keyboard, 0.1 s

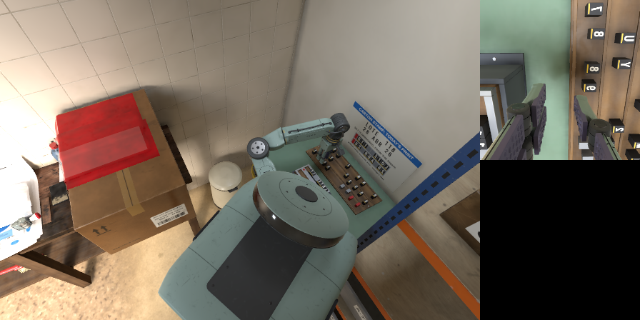R 423 1084 763, -1 100 -1, 90 1 44, 30. Base. Camera 1209, 0 82 57, 100 0 0

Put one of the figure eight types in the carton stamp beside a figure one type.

> d9 f17 w9
